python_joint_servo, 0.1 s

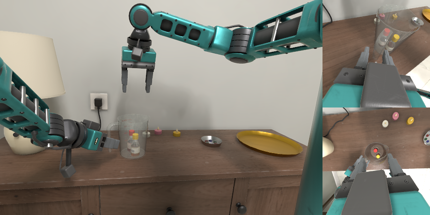R joints 80 32 -72 88 63 -99 80, 560 -180 235, 28 -15 -95, -50 -87 -1, 64. L joints 81 2 -137 50 -135 -29 -126, 582 -92 63, 26 -84 -47, -96 -29 0, 41. Torso joints 162. Camera 93 177 309, 68 -70 -23, -71 -71 5
right.servo_j([1.400, 0.554, -1.257, 1.528, 1.092, -1.729, 1.400])
right.gripper.move(0.064)
left.servo_j([1.406, 0.033, -2.391, 0.873, -2.357, -0.500, -2.202])
left.gripper.move(0.041)
torso.move(0.162)

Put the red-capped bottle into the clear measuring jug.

right.servo_j([1.406, 0.551, -1.257, 1.528, 1.094, -1.741, 1.400])
right.gripper.move(0.094)
left.servo_j([1.406, 0.035, -2.392, 0.874, -2.358, -0.502, -2.202])
